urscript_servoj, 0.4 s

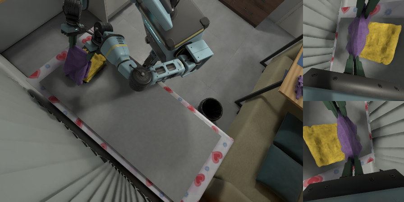R joints 103 48 -71 105 81 -75 -57, 558 -186 210, 42 32 -85, 80 30 51, 7. L joints 117 2 -87 92 67 -92 15, 510 -71 213, 54 0 -84, -81 -29 -52, 5. Torso joints 473. Base. Camera 585 482 1086, -28 -17 -95, -84 52 16
servoj([1.7944, 0.8429, -1.2399, 1.8300, 1.4078, -1.3139, -0.9912]) # right
rq_move(239) # right
servoj([2.0387, 0.0394, -1.5239, 1.5995, 1.1615, -1.6115, 0.2626]) # left
rq_move(243) # left
set_torso([0.473])
set_base([0.000, 0.000, 0.0000])

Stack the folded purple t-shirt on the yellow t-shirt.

servoj([1.7217, 0.9590, -1.2374, 2.0080, 1.3285, -1.2349, -0.9237]) # right
rq_move(255) # right
servoj([2.0172, -0.0029, -1.5680, 1.6929, 1.1003, -1.6537, 0.3944]) # left
rq_move(254) # left
